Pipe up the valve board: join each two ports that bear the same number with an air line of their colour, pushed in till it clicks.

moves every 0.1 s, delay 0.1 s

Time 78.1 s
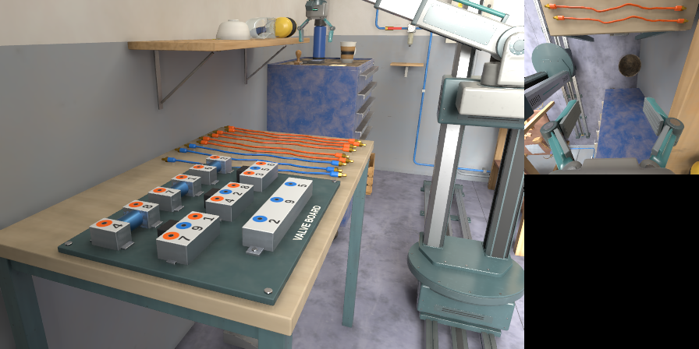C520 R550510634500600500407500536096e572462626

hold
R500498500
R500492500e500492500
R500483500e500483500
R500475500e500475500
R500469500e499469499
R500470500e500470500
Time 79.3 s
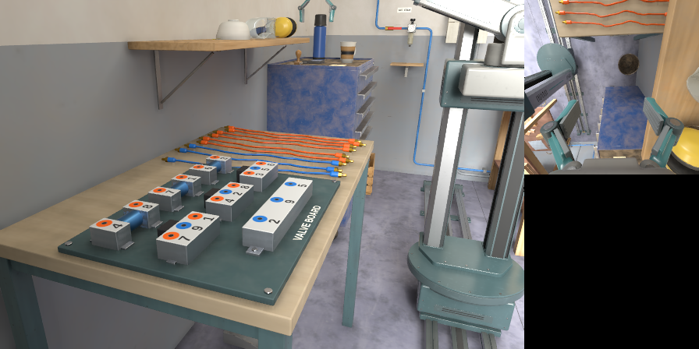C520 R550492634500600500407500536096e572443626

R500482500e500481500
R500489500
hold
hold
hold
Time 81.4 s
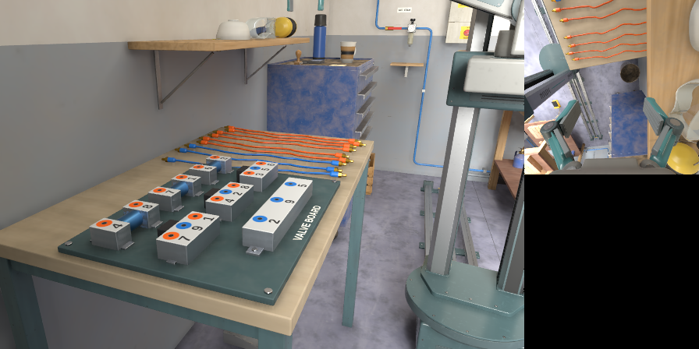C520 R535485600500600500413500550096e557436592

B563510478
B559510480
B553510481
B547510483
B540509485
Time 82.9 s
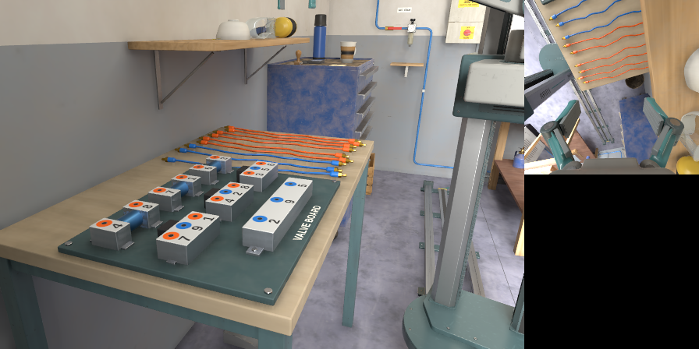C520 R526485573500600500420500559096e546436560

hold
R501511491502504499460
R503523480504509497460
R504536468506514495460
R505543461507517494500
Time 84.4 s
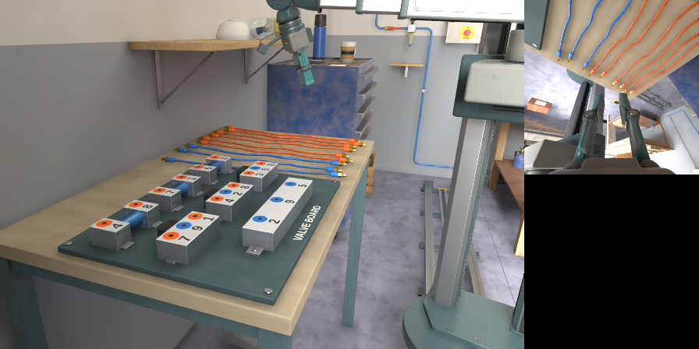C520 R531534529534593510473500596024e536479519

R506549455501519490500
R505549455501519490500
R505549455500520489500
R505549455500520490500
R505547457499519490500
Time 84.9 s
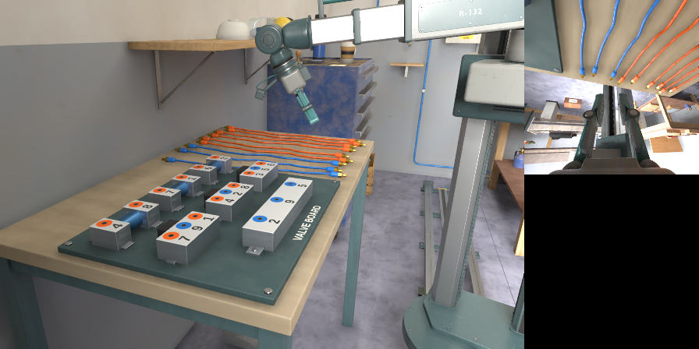C520 R533557509551586499503500600024e529502507

R505543460498517491500
R504535467498514493500
R502526475498511495500
R501515485499507497500
hold
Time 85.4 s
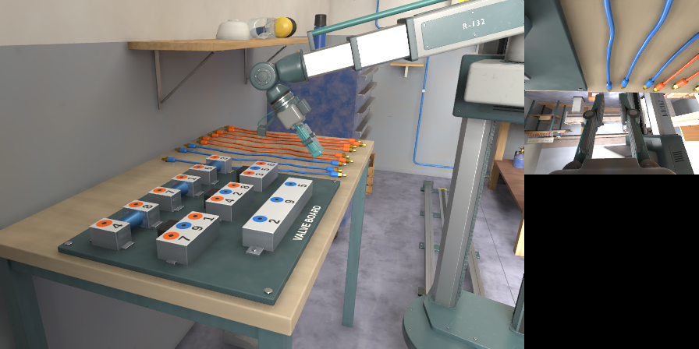C520 R535574493559579484526500596024e525522499

hold
R500500500
hold
R502501500
R512508498499499497500
R522515496498499494500
R526520495498499493500
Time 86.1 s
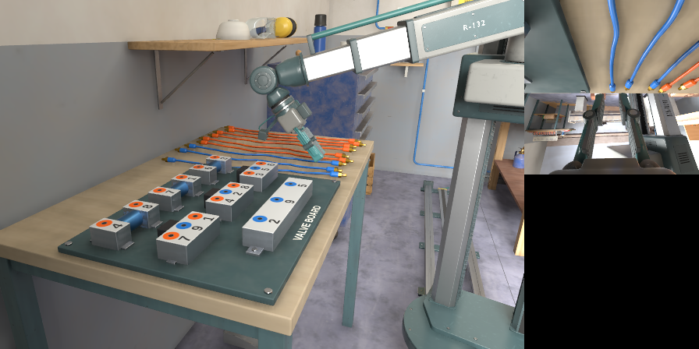C520 R536575492560578483527500596024e526524499

R523521495498499493500
R516519496498499494500
R510515498
R505509499499500498500
R503504500
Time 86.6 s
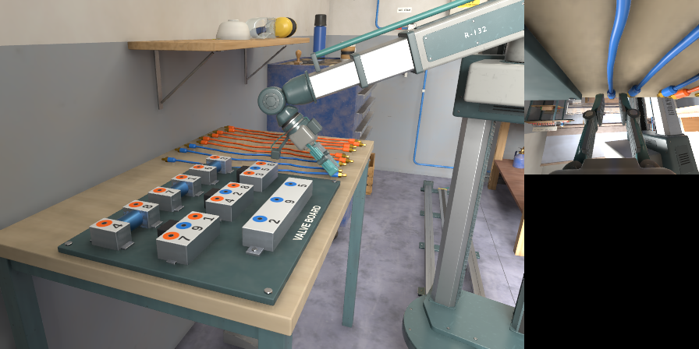C520 R545584490568571482525500597024e530534498

hold
R500500500
R500500500500500500476
hold
hold
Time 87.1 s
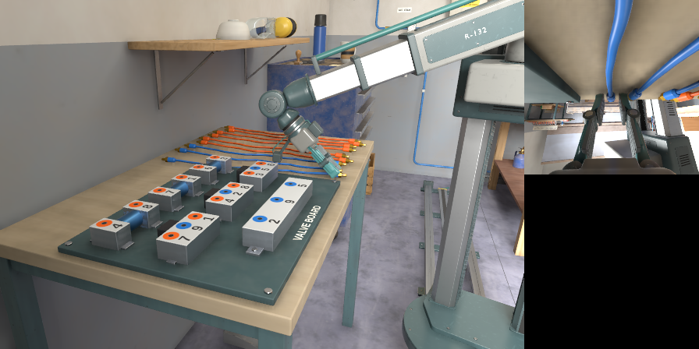C520 R546585490568571482526501597023e530535498

hold
hold
hold
hold
hold
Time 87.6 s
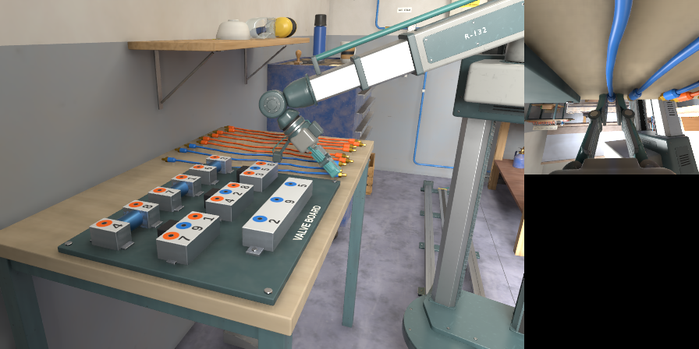C520 R546585490568571482526501597012e530535498

R498485499501502504500
R495470498503504509500
R492455497504507514500
R489448496505510516500
R485446495506512517500
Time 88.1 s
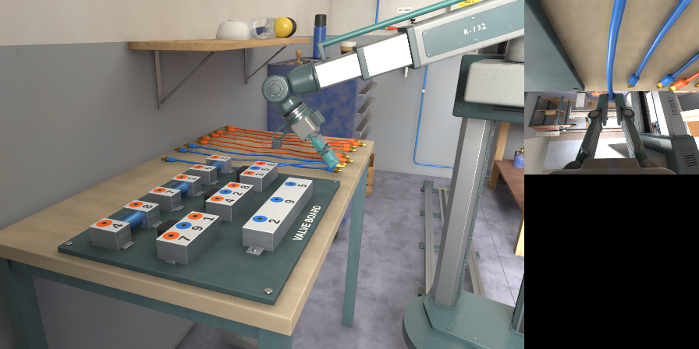C520 R544576490560577481530500595012e534524498

R483447494507514517500
R481449493508515517500
R479451491508515516500
R475456487509513517500
R471461481510511517500
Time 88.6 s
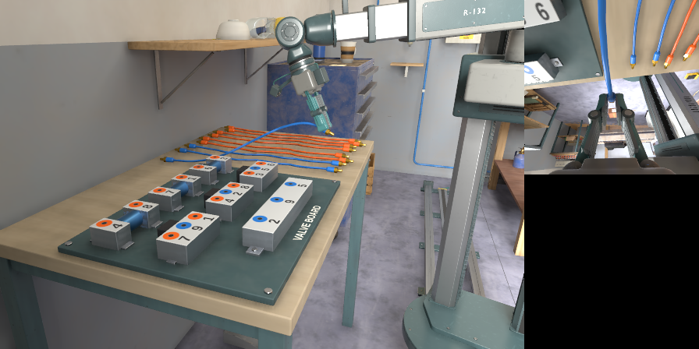C520 R535550486531593482551500586012e543493494

R465469472512507518500
R461477464513504519500
R457486457513501519500
R455493452512498519500
R455500450511496518500
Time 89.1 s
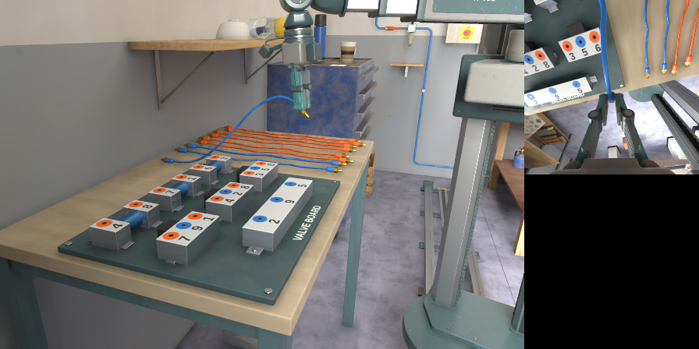C520 R521539474506600497558499582012e542483477

R455506449510494518500
R457510448509492517500
R457512448508491516500
R458514448508491516500
R458515448508491516500
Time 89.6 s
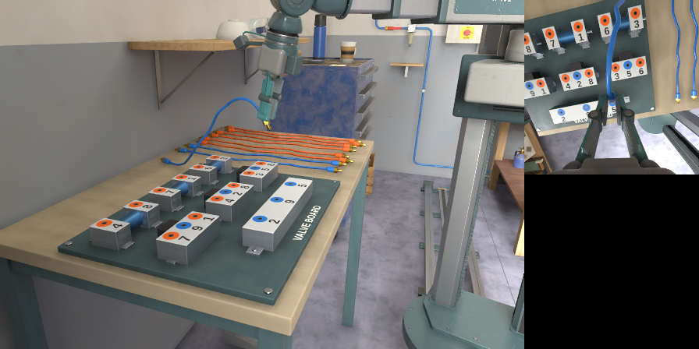C520 R498542449477596513549500587012e535488446

R459515447507490516500
R460516446506490515500
R461517446506490515500
R463518446506491516500
R466519444505490516500
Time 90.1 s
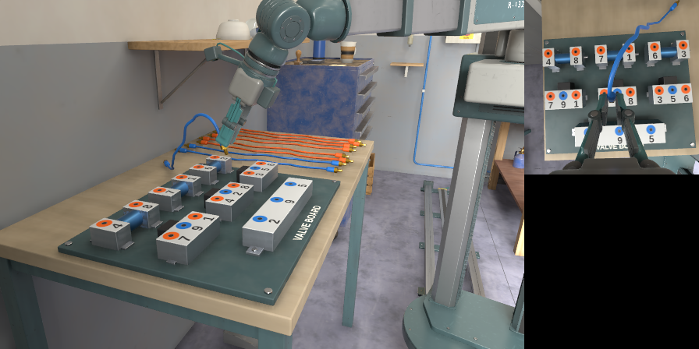C520 R481548428455587518537500593012e530496428

R470521444504490515500
R477525446503491513500
R485529452503492512500
R496529464502494509500
R504526477501496505500
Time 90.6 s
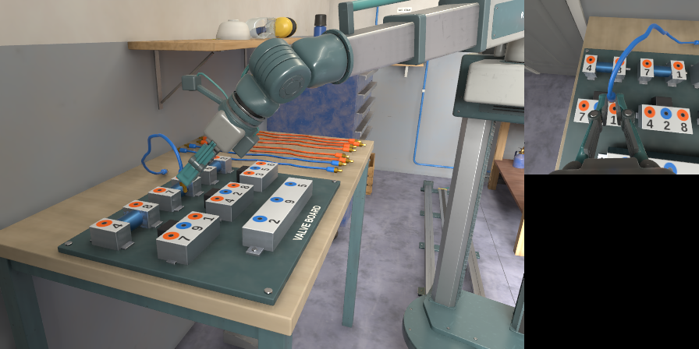C520 R468560402433573516523500597012e528516404

R505517489500498502500
hold
hold
hold
hold
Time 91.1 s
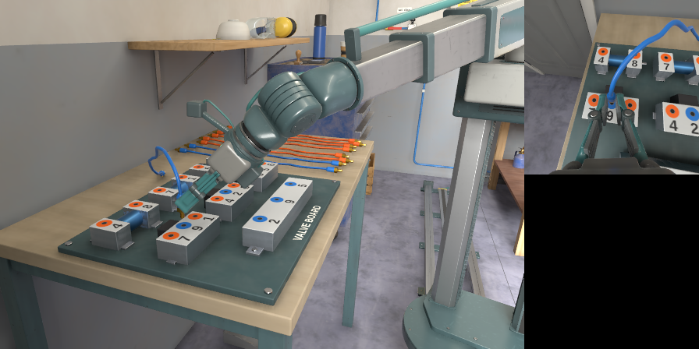C520 R469566397430570514520500598012e530520402

R501505500
R502510500
R502512500
R501509500
R500507500
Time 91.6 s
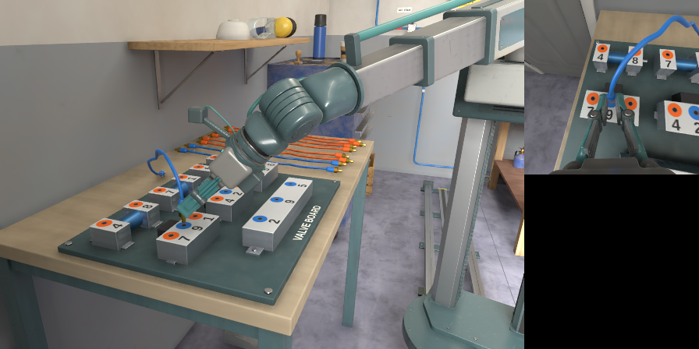C520 R470568397430570514520500598012e530522402

R500506500
R500508501
R500509501500500498500
R500511501
R499513501500501497500
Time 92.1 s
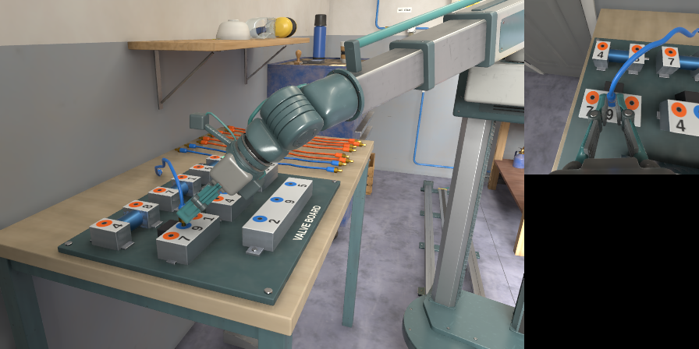C520 R470570397430570514520500598012e530525402

R499514501500501496500
R499516501
R499519501
R499521501
hold
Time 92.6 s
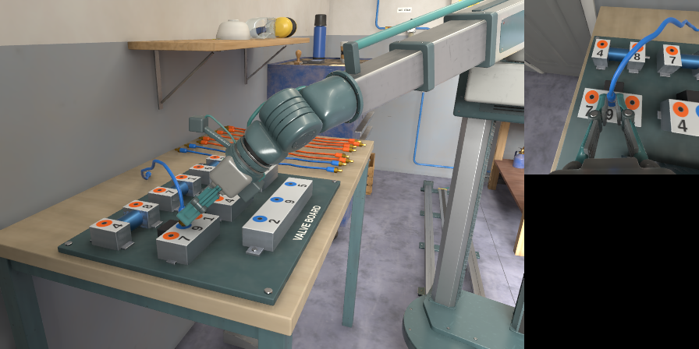C520 R470572397430570514520500598012e530526402

R499516501
R499511501500501496500
R500506501500500497500
R500502501500500498500
R501498500500500499500
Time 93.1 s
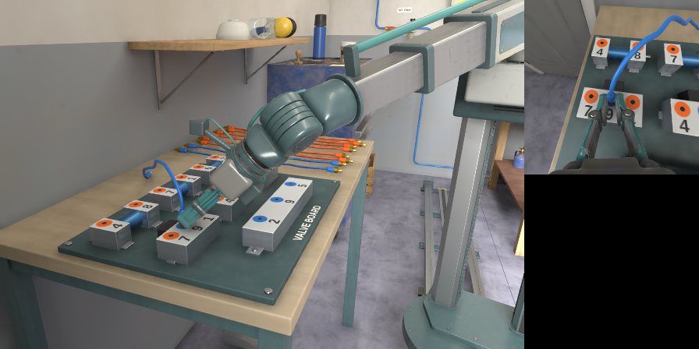C520 R470572397430570514520500598012e530526402

R501497500
hold
hold
hold
hold
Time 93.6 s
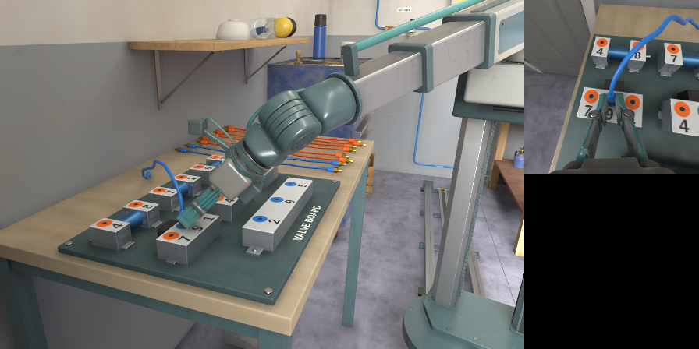C520 R470572397431571514520500598012e530526402

R501498500500500501512
R503497500
R510487499
R518479499500499499500
R517477506500494495500
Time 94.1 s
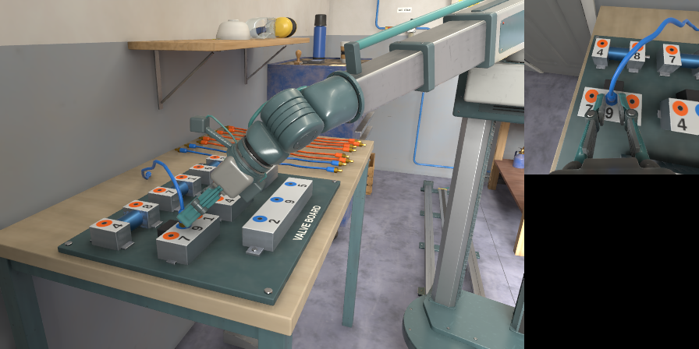C520 R471570397430570514520500598025e531524402

R511480515499488492500
R503485523499483489500
R499488527499481488500
R498489527500481488500
R498490528501481488500
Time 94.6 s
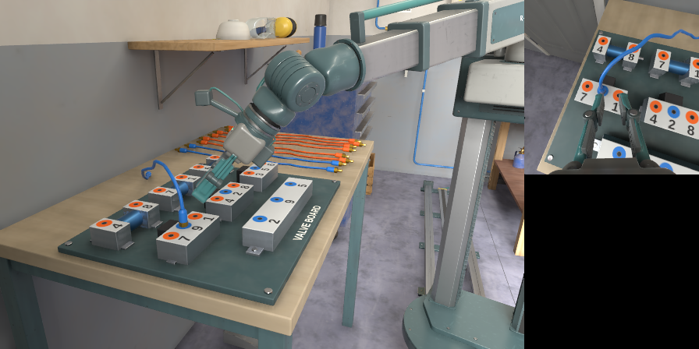C520 R475562404438579501502500600024e532513415

R498490528502481488500
R497491528502481487500
R497492527503481487500
R496492527504480488500
R495494527505480488500
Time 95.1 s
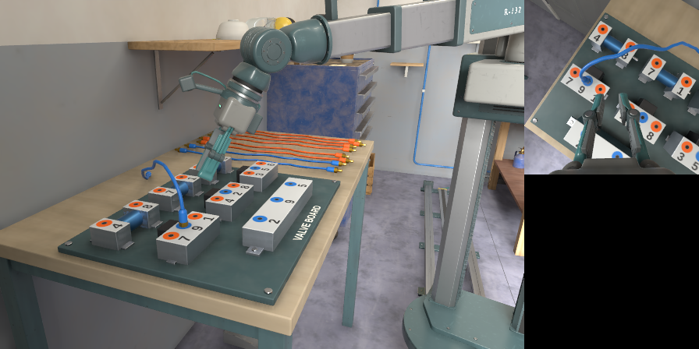C520 R474558416456589488473500596024e523504432

R493495527505481489500
R491497526506481489500
R490499526507481489500
R489501526508481490500
R488502525508481490500
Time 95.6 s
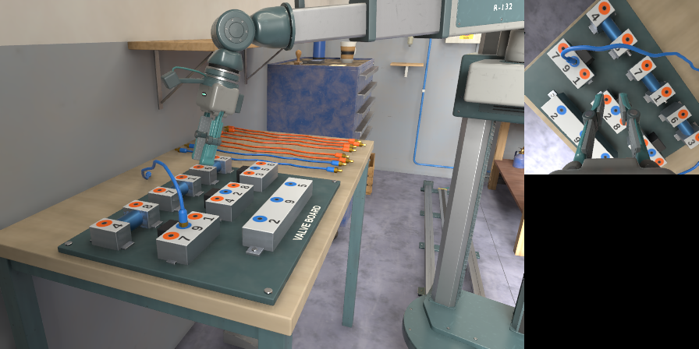C520 R472556429477596485445500584024e509499444

R486503525508481491500
R485504524509481491500
R484506524510481492500
R483507524510481492500
R482508524511481493500
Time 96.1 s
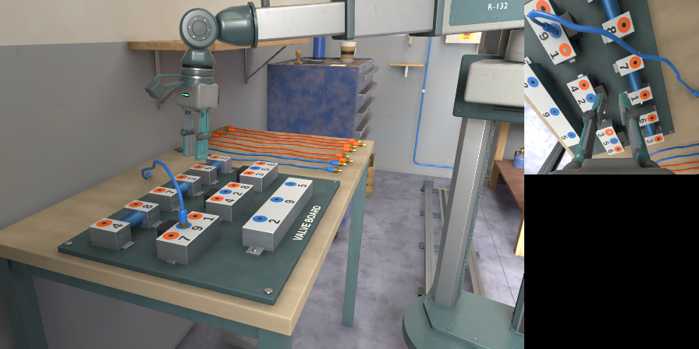C520 R466557440495600494423500563024e493498449

R480509523511481494500
R479510523511481494500
R479511523512481495500
R478512522512481496500
R477513522512481497500
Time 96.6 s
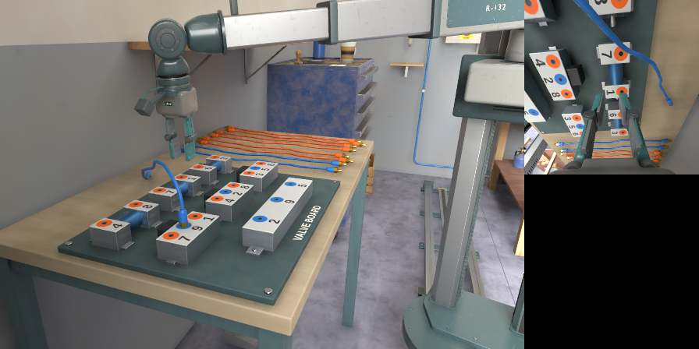C520 R457561450504599510407500537024e479502449

R476513522512482497500
R476513522513482498500
R476513522513481499500
R476513521513481500500
R476513522512481500500
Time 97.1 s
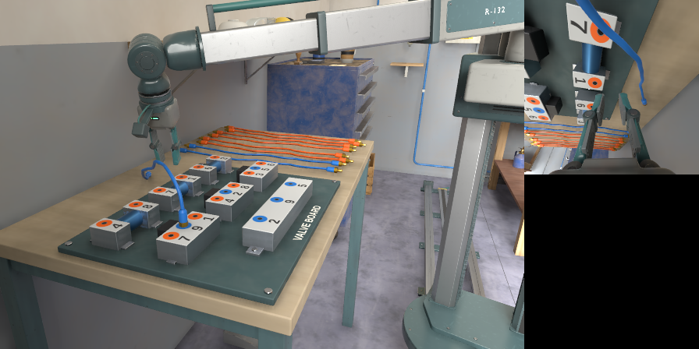C520 R446567461503595530400500509024e469510448

R476513522512481501500
R477512521512482501500
R479511518511483502500
R483509515509486502500
R487507511507489502500
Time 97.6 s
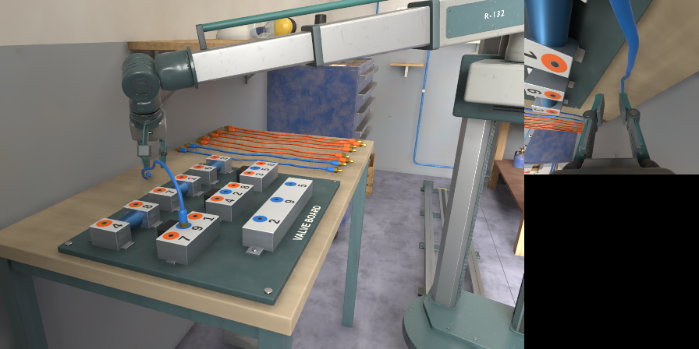C520 R435573471490587548402501478024e465520448

R492504507
hold
hold
hold
R495507513502501501500
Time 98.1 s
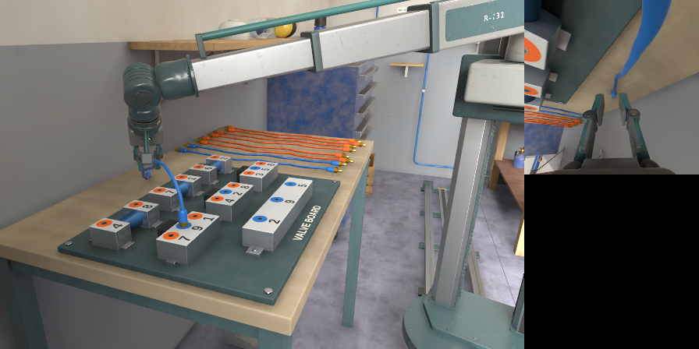C520 R432575473485585551404500471024e465522449

R489514525504503502500
R486520531506503503500
R488520527506503502500
R492518520505502502500
R495515513504501501500
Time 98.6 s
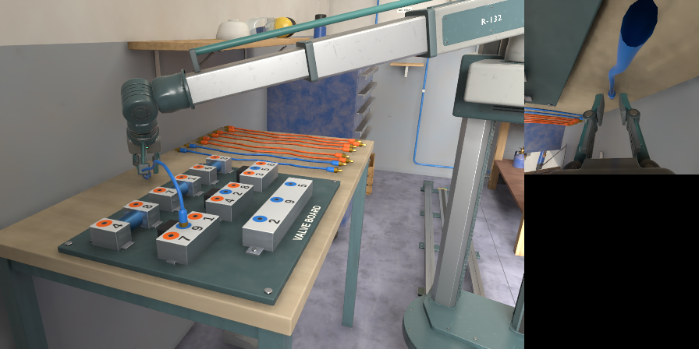C520 R428581484485581557403500474024e461529454

R498510506
hold
hold
R500500500500500500476
hold
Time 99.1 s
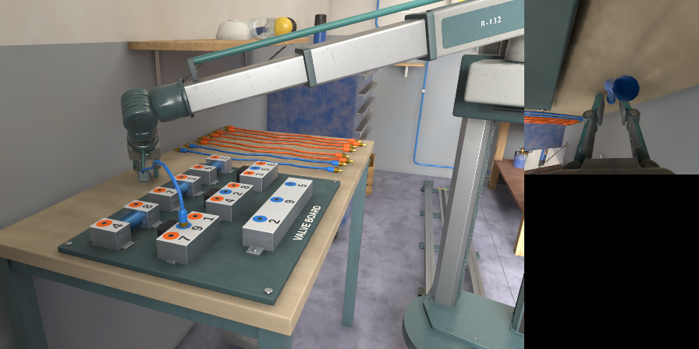C520 R427585486484579559403500475024e460534456

hold
hold
hold
hold
hold
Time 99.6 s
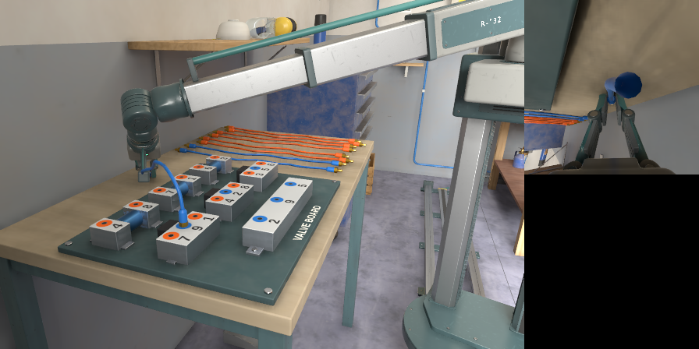C520 R427585486485579559403500475013e460534456

hold
R505490492496501499500
R510479483491503498500
R519471474486506497500
R527470470483509496500
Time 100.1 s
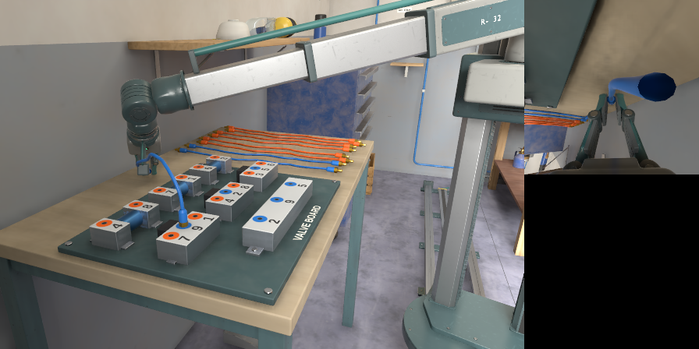C520 R430579481488584552402499478013e462526455

R532472469481511496500
R535476470481513497500
R537479472482514498500
R539482473482514499500
R540483473482514499500
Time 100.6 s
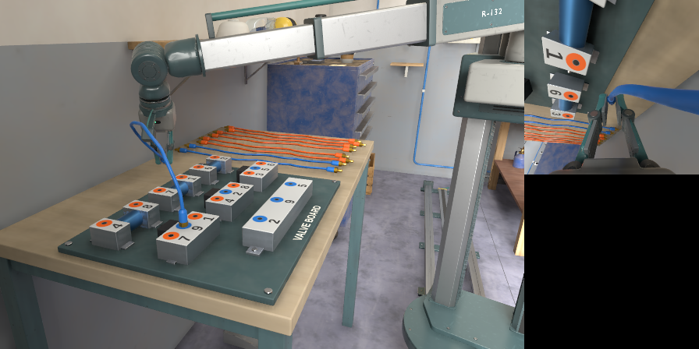C520 R444569469498595530400499496013e469512455

R541485473482514500500
R541487474482514501500
R541487474481513502500
R542488474481513503500
R543489474481513503500
